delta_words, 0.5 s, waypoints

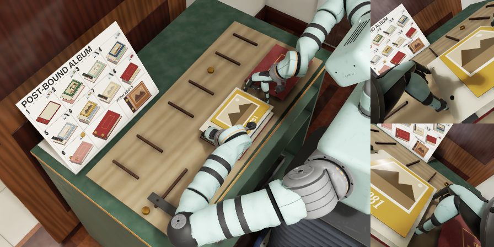R 163 1169 909, -15 97 -19, -79 0 61, 52, tips 13 -8 104, 13 78 106, 6 36 62. L 28 1169 729, 14 97 19, 79 0 -61, 54, tips 12 5 103, 13 -87 104, 5 -37 62. Base. Camera 1226, -5 82 57, 100 6 0

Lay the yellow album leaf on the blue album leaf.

R down 1 near 3 tipaway 0 close 16t505505501i502498500m500500500 L right 2 away 1 tipaway 0 close 2t505499500i502502501m500500500 B500500500
